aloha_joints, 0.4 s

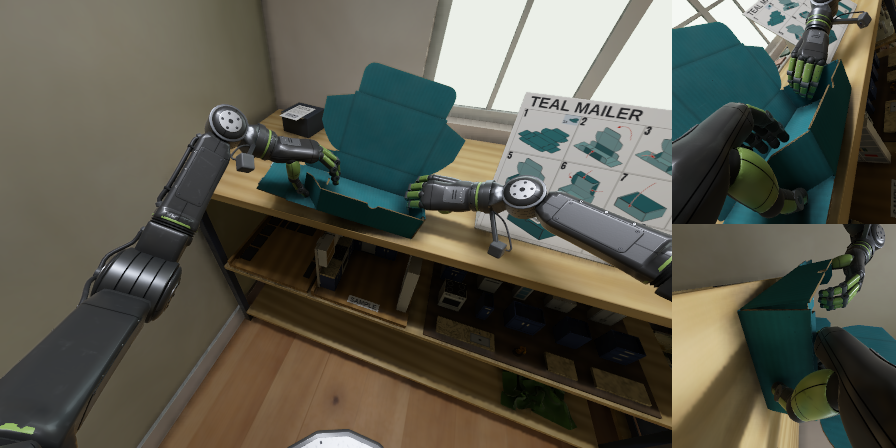R joints 69 60 -76 90 128 -29 -102, 598 -226 890, 71 17 -69, 0 97 25, 2, tips 17 45 121, 20 63 126, 4 61 126, -12 60 120, -28 59 109. L joints 65 12 -31 64 81 -79 -46, 601 12 953, 7 -33 -94, -20 92 -34, 57, tips 15 -10 124, 21 -82 125, 4 -83 126, -13 -83 122, -28 -85 109. Torso joints 339. Base. Camera 104 -4 1311, 72 -3 -70, -4 -100 0
[1.129, 0.205, -0.539, 1.108, 1.410, -1.385, -0.809, 0.59, 0.015, -0.010, 0.124, 0.021, -0.082, 0.125, 0.004, -0.083, 0.126, -0.013, -0.083, 0.122, -0.028, -0.085, 0.109, 1.203, 1.052, -1.334, 1.565, 2.230, -0.508, -1.786, 0.02, 0.017, 0.045, 0.121, 0.020, 0.063, 0.126, 0.004, 0.061, 0.126, -0.012, 0.060, 0.120, -0.028, 0.059, 0.109, 0.339, 0.000, 0.000, 0.000]

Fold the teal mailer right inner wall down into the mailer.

[1.156, 0.132, -0.565, 1.051, 1.383, -1.355, -0.806, 0.58, 0.015, -0.012, 0.124, 0.021, -0.082, 0.125, 0.004, -0.083, 0.126, -0.013, -0.083, 0.122, -0.028, -0.085, 0.109, 1.250, 1.014, -1.328, 1.484, 2.218, -0.671, -1.829, 0.00, 0.014, 0.070, 0.106, 0.020, 0.045, 0.119, 0.004, 0.053, 0.122, -0.013, 0.059, 0.120, -0.027, 0.058, 0.109, 0.339, 0.000, 0.000, 0.000]
